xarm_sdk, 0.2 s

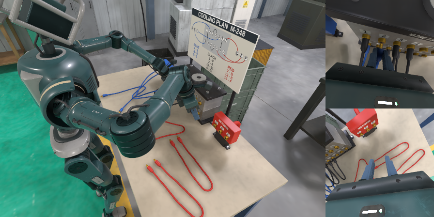R 484 -335 290, 36 -13 -92, -33 -94 1, 31. L 632 75 142, 58 -1 -82, -2 -100 0, 16. Base. Camera 115 -763 808, 34 67 -67, 90 -45 1
right.set_servo_cartesian([483.7, -334.9, 290.2, 179.7, -22.7, -19.0])
right.set_gripper_position(240)
left.set_servo_cartesian([631.7, 74.8, 142.0, -179.7, -35.2, -1.5])
left.set_gripper_position(127)
base.move(0.0, 0.0, 0.0)

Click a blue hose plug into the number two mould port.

right.set_servo_cartesian([483.8, -335.1, 290.1, 179.7, -22.8, -19.0])
left.set_servo_cartesian([641.1, 74.9, 141.8, -179.7, -35.2, -1.5])
left.set_gripper_position(0)
base.move(0.1, 0.0, 0.0)
